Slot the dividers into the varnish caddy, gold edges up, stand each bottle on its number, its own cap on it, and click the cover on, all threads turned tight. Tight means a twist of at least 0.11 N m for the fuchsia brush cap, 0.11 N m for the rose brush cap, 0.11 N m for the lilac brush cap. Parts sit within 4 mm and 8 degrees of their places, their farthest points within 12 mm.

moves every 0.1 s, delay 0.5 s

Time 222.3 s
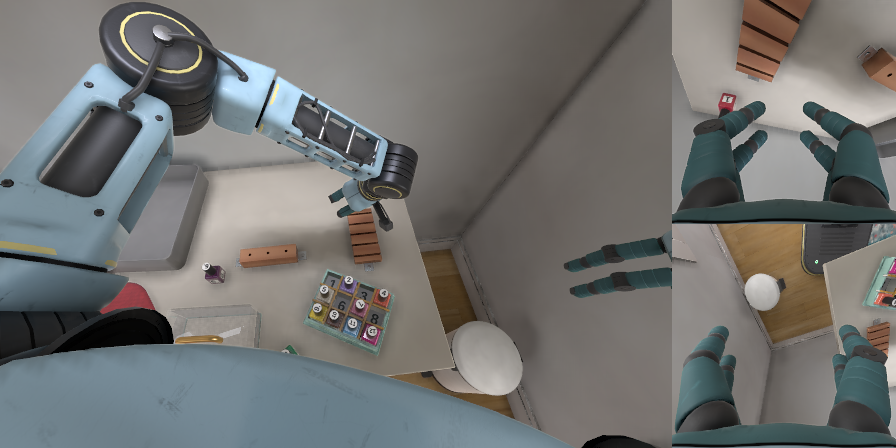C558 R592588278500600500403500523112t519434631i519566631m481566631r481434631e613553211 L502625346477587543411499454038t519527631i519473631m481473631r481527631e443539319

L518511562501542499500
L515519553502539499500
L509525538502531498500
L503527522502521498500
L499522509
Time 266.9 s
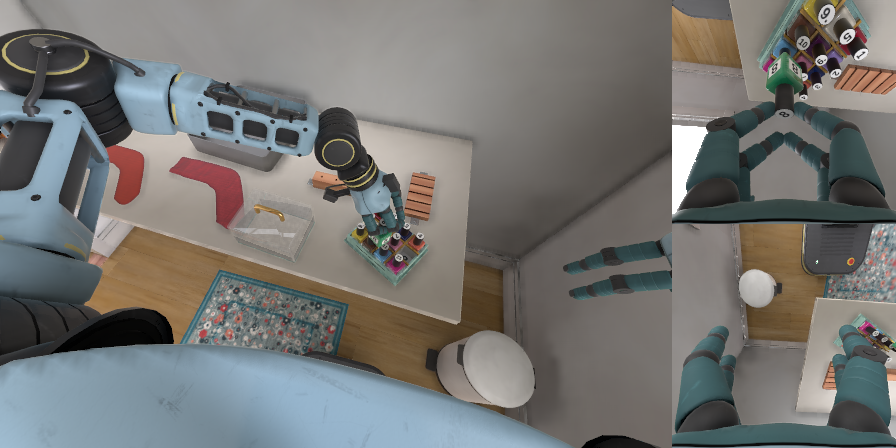C558 R592589277500600499403500523112t519434631i519566631m481566631r481434631e613554211 L523612321549587492516500599015t519516631i519485631m481493627r481507627e415544319

Lt500493497i500513495m500502499r500498499
hold
hold
Lt500492497i500514494m500503498r500497498
Lt500490497i500516493m500505498r500495498
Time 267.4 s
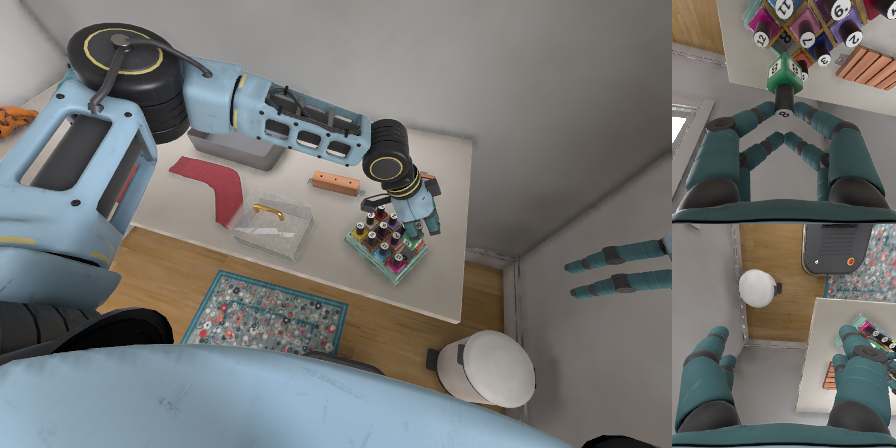C558 R592588277500600499403500523112t519434631i519566631m481566631r481434631e613554211 L539616320550587498503501600015t519516631i519485631m481493627r481507627e433544320

Li500517493m500506498r500494498
Lt500489496i500518492m500507497r500493497
Lm500506497r500494497
Lt500490497i500516494m500505498r500495498
Lt500491497i500515494m500503498r500497498
Lt500492497i500514494
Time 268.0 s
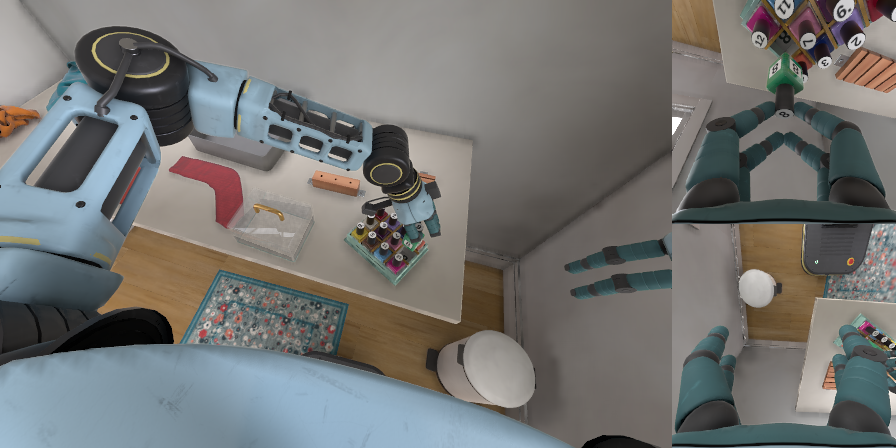C558 R592588277500600499403500523112t519434631i519566631m481566631r481434631e613554211 L539618321550587499502500600015t519516630i519485631m481493627r481507627e434544321

Li500513495m500502499r500498499
Lt500493497r500499499
L497501499t500492497r500498499
Lt500491497i500515494m500504499r500496499
Lt500490497i500517493m500506498r500494498
Lt500489496i500518492m500506497r500493497
Lt500490496i500517492r500494497
Lt500491497i500515494m500504498r500496498
Li500514494m500503498r500497498
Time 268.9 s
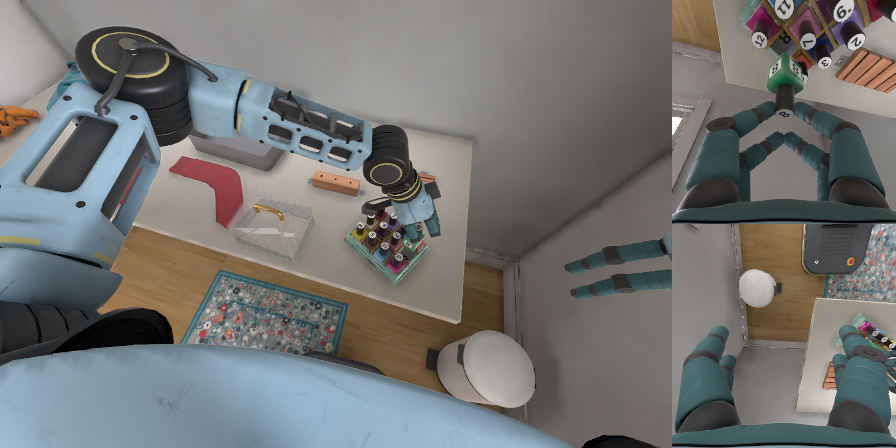C558 R592588277500600499403500523112t519434631i519566631m481566631r481434631e613554211 L539618321550587499502500600015t519516630i519485631m481493627r481507627e434544321

hold
L498507500500501500500m500503499r500497499
L498517499499503500500t500492497e524510499
L498526499499504500500e525516499
L498530499e526518499
L498531500e526518498
L497529500e526515498
L497527499
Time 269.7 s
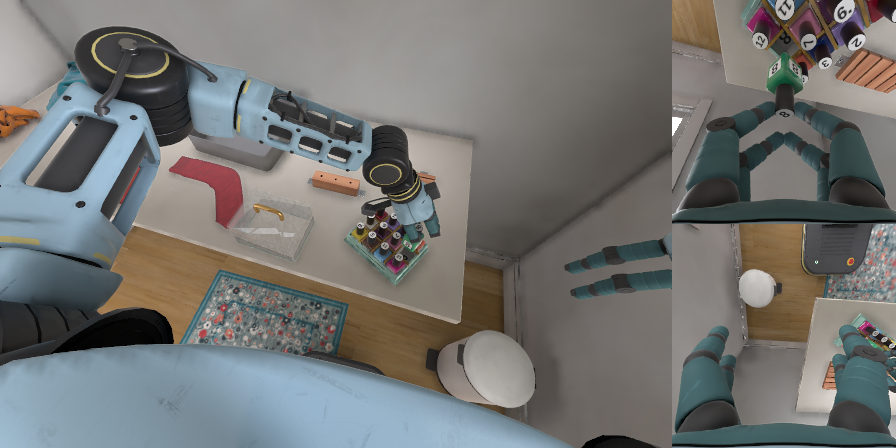C558 R592588277500600499403500523112t519434631i519566631m481566631r481434631e613554211 L539618321550587499502500600015t519516630i519485630m481494627r481507627e434545321

L498524499
L498519500
hold
hold
L497502499
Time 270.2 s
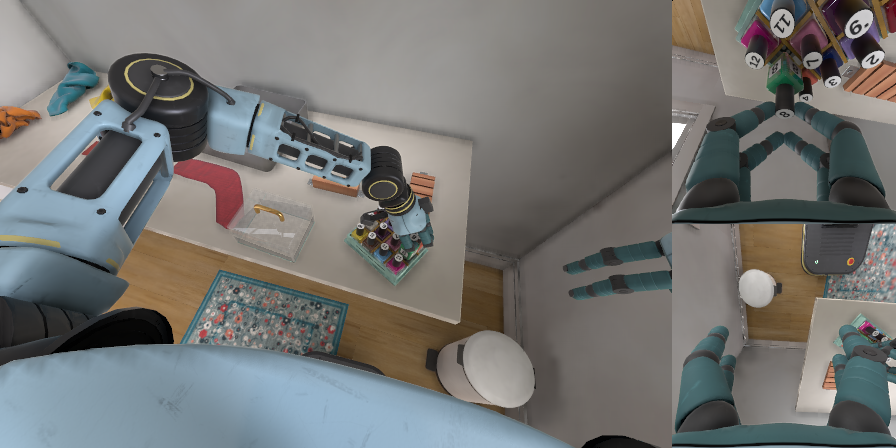C558 R592589277500600499403500523112t519434631i519566631m481566631r481434631e613554211 L539629320550587496506502600015t519516630i519485630m481493628r481507628e436551321

hold
hold
hold
L498507499500499500500
L498512499500498500500
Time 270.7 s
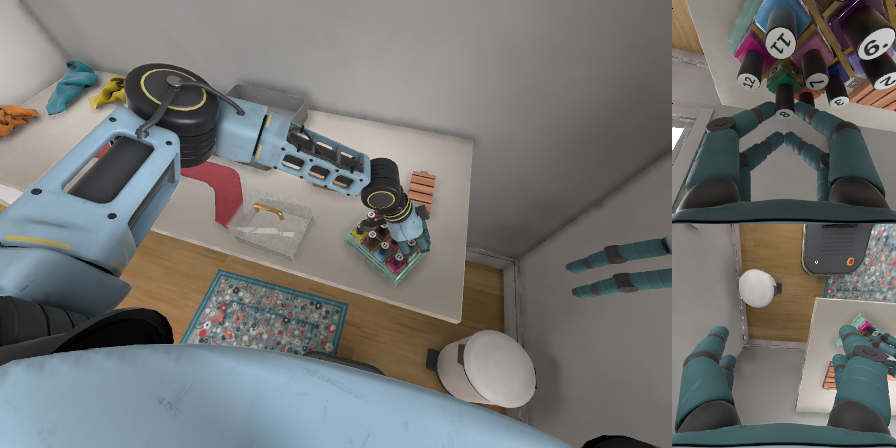C558 R592588277500600500403500523112t519434631i519566631m481566631r481434631e613554211 L539635320550586496506501600015t519516630i519485630m481493628r481507628e438553320

L498511498
hold
L498503499501499500500
hold
hold
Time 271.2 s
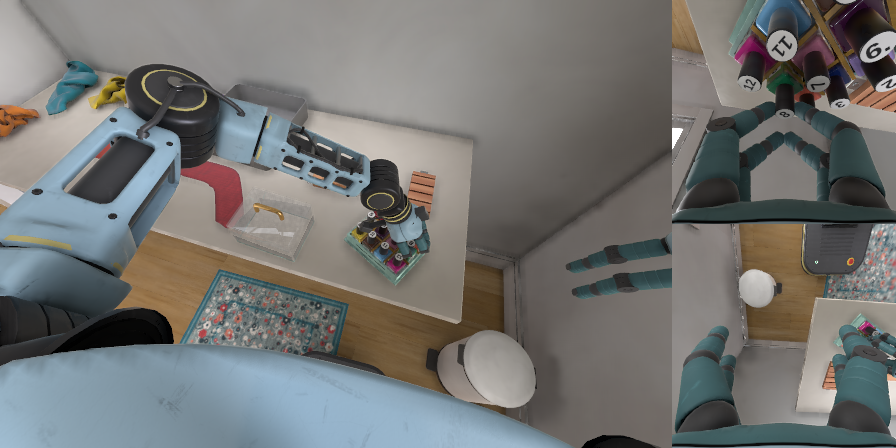C558 R592588277500600499403500523112t519434631i519566631m481566631r481434631e613554211 L539636320550586496505502600015t519516630i519485630m481493628r481507628e438554321

hold
hold
L497502500t500494498i500510496m500502499r500498499
L497503500t500498500i500504499m500501500r500499500
Lt500501500i500499500m500499500r500501500
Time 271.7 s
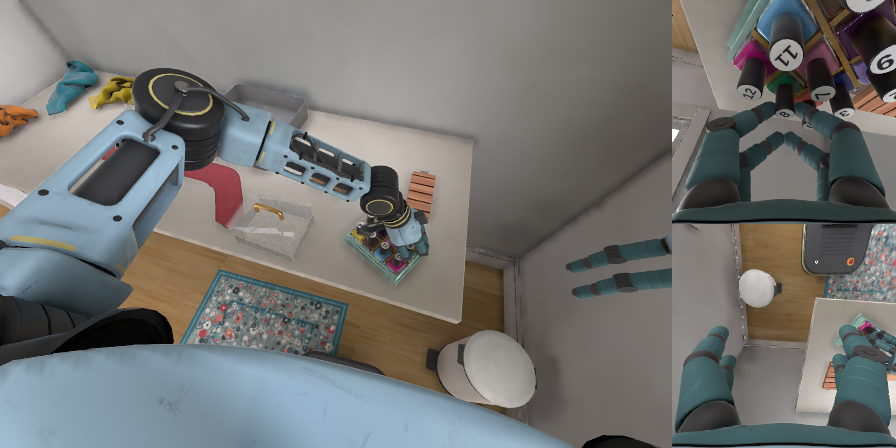C558 R592588277500600499403500523112t519434631i519566631m481566631r481434631e613554211 L539638320550587497503501600015t519516630i519485630m481493628r481507628e439555320

L498500500t500503500i500497500m500497500r500503500
L498493500t500505500i500495500m500495500r500505500
L496483500500500501500t500507500i500494500m500489502r500511502
L488471502500502503500t500503500m500488502r500511502
L477464505500503505500t500501500m500490502r500510502
L461466510501505507500m500493502r500507502e488475500
L447472513501506509500e479476499
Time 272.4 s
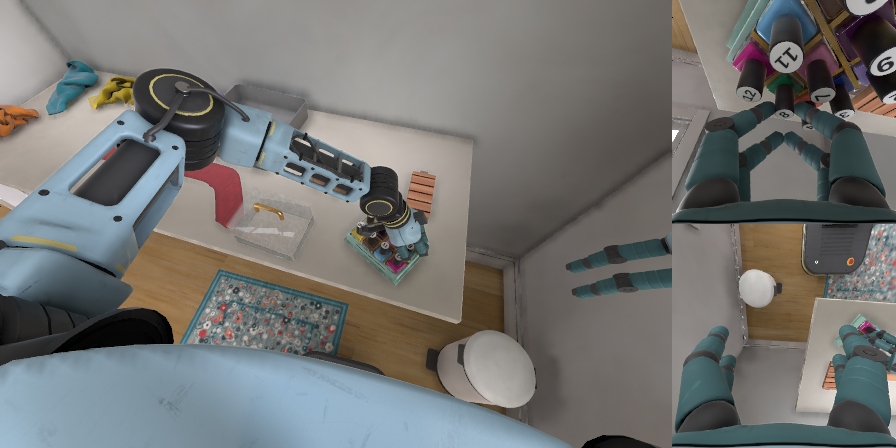C558 R592588277500600500403500523112t519434631i519566631m481566631r481434631e613554211 L539638320550587498503501600019t518518631i519483631m481492628r481508628e439555320

L436480516501507511500e475480498
L430485518501508512500e473486497
L428489518501508512500e472487495
L427492518501508512500e472487493
L427493518501507512500e474489492
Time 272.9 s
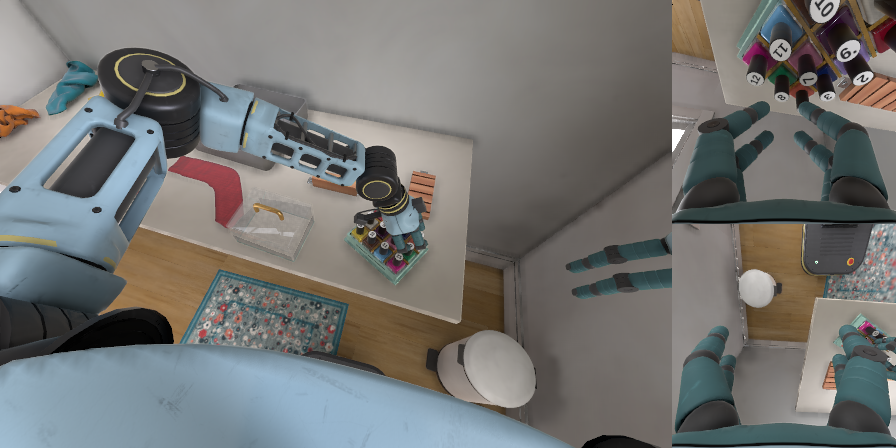C558 R592588277500600499403500523112t519434631i519566631m481566631r481434631e613554211 L534628322546589497505501600029t519523631i519477631m481480630r481520630e433548321

L427492518502507512500e476489491
L427492518502507512500e475488489
L427493519502507512500e479489489
L427493519502508511500e480490488
L427494519503508511500e480491487
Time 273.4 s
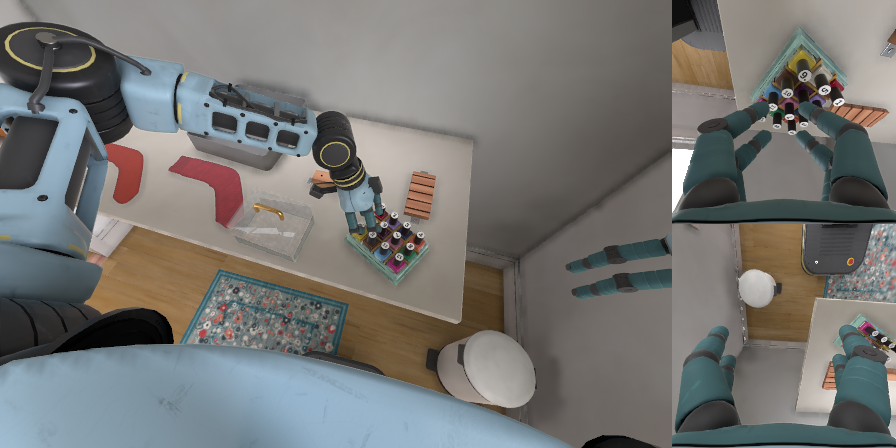C558 R592588277500600499403500523112t519434631i519566631m481566631r481434631e614554211 L508621328533594495515500599029t519523631i519477631m481478631r481522631e415542318

L426496518503508511500e480494486
L428501518504507512500e482497487
L436510515503506511500
L448519513503506510500e494508497
L466524509502504507500
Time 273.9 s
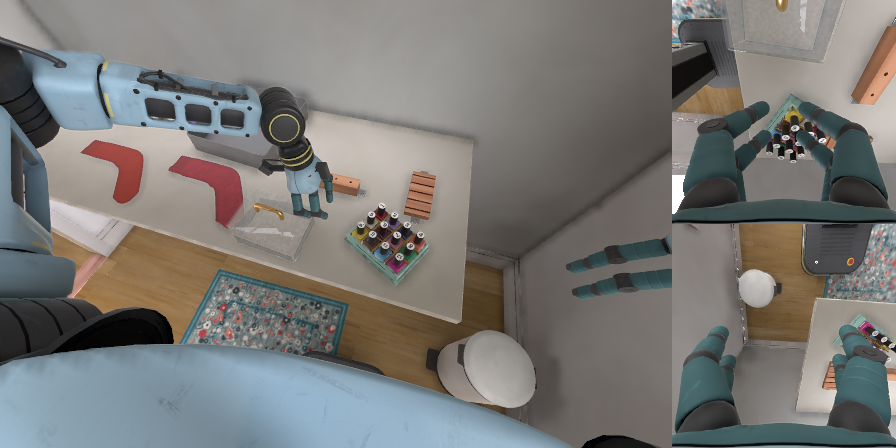C558 R592588277500600500403500523112t519434631i519566631m481566631r481434631e614554211 L480618335518598495525500597029t519523631i519477631m481478631r481522631e398539311

L481523505
L491516502
hold
hold
hold
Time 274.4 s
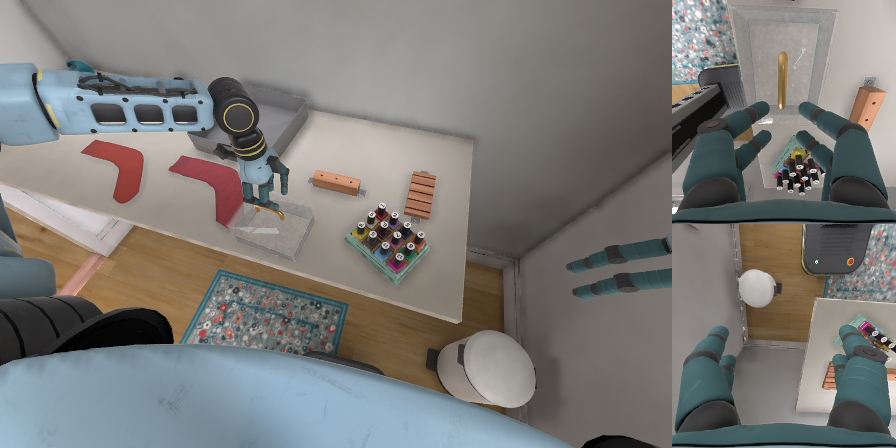C558 R592588277500600500403500523112t519434631i519566631m481566631r481434631e614554211 L454619342504600499534500594029t519523631i519477631m481478631r481522631e387541303

hold
hold
hold
hold
hold
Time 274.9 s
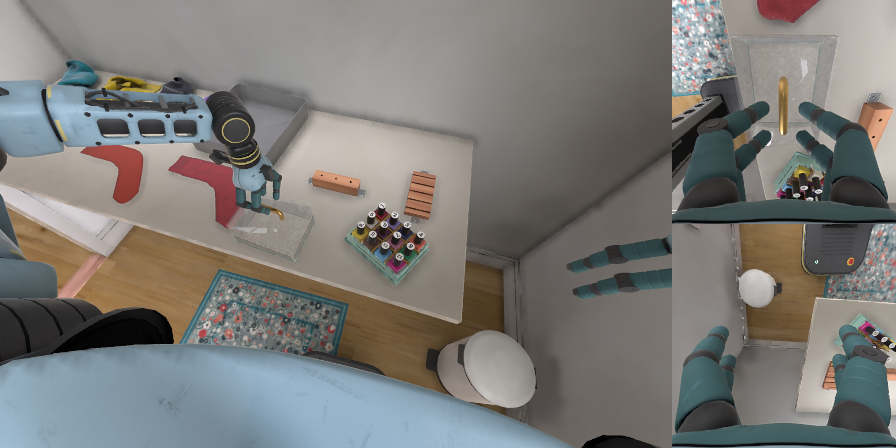C558 R592588277500600500403500523112t519434631i519566631m481566631r481434631e614554211 L450624343500600500535500593029t519523631i519477631m481478631r481522631e386544303

L499501500
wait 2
L499514500t500496500i500504500m500505500r500495500
L498525500
L498531500t500496500i500504500m500505500r500495500
L498528500t500496500i500504500m500505500r500495500
L498519500t500496500i500504500m500505500r500495500
L499511500t500496500i500504500m500505500r500495500
L499506500t500496500i500504500m500505500r500495500
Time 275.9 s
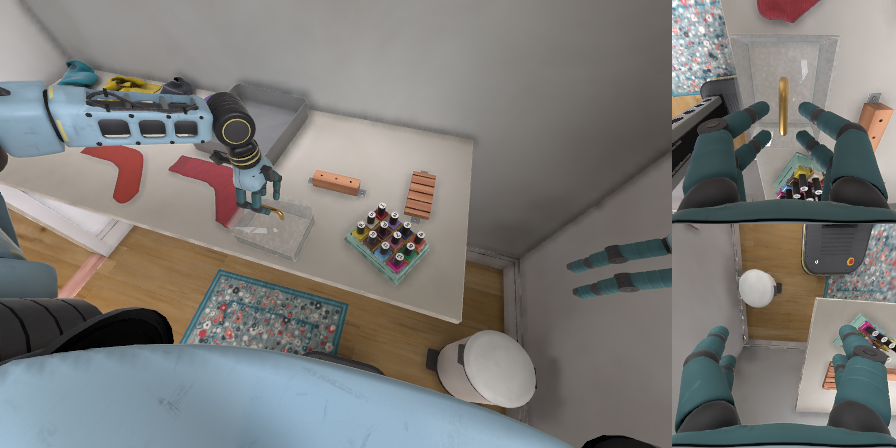C558 R592588277500600500403500523112t519434631i519566631m481566631r481434631e614554211 L450625343500600500535500594028t519522631i519478631m481478631r481522631e386544303

Lt500496500i500504500m500505500r500495500
Lt500496500i500504500m500505500r500495500
Lt500496500i500504500m500505500r500495500
Lt500496500i500504500m500505500r500495500
Lt500496500i500504500m500505500r500495500
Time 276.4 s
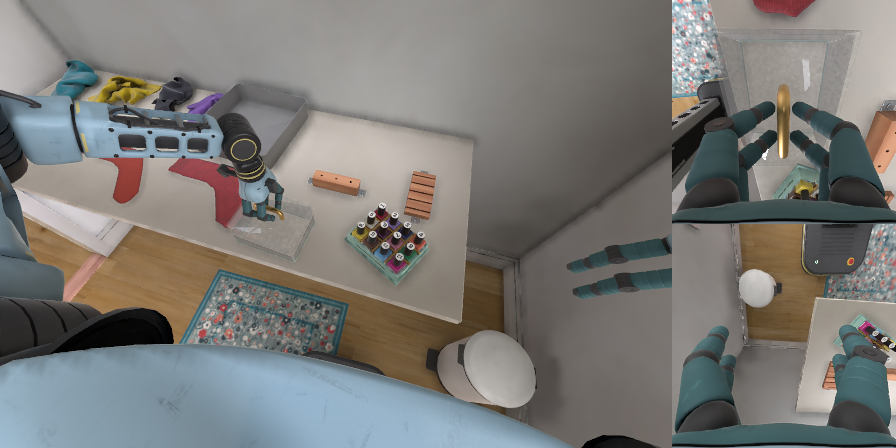C558 R592588277500600499403500523112t519434631i519566631m481566631r481434631e614554211 L449635343500600499535500594015t518515631i519484631m481486631r481514631e388547305

L499499500t500496500i500499500
L499496500i500500501m500501499r500498499
L499489500500501500500t500493497i500512495m500514493r500486493
L500480500500502500500t500484490i500528484m500529482r500471482
L508468499500504500500t500475482i500539470m500540467r500460467e511483507
